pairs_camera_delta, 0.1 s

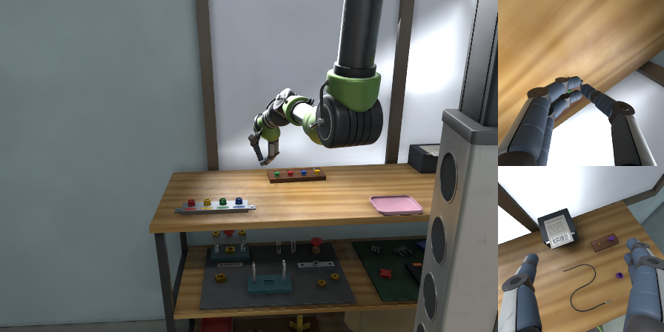R 685 -125 1139, 21 43 88, 96 6 -26, 126, tips 0 -75 146, 12 74 147, -12 74 147. L 45 -24 1228, -8 78 62, -73 -47 49, 0, tips 0 8 145, 12 -9 147, -12 -6 147. Base. Camera 494, -3 -94 -34

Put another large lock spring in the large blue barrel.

R: position x=+0 y=+0 z=+0 | L: position x=-32 y=+23 z=-59 rotation rx=-2.0 ry=-0.6 rz=+1.0 thumb thumb_x=+0 thumb_y=-2 thumb_z=-1 index index_x=+0 index_y=+2 index_z=-1 middle middle_x=+0 middle_y=+0 middle_z=+0 | base forward=+0 left=+0 turn_left=+0.0
